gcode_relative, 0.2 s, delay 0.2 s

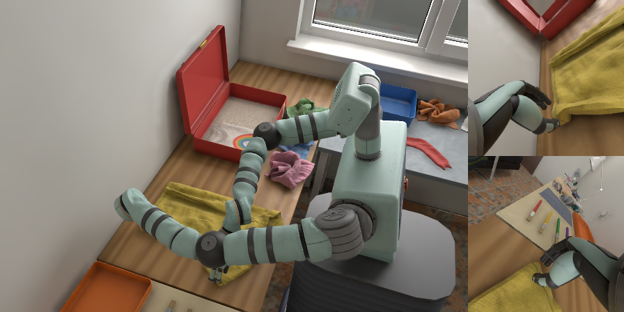R 389 247 35, 0 0 -100, 21 98 0, 24, tips 13 21 104, 18 57 105, 4 58 106. L 691 154 51, 0 0 -100, -42 91 0, 28, tips 12 -19 104, 18 -60 105, 3 -60 105. Base. Camera 151 958 1171, 22 -71 -67, -94 -34 4

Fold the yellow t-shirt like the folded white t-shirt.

T2 G91 G1 X-0.2 Y0.4 Z0.0 A0.0 B0.0 C0.0 S28.7
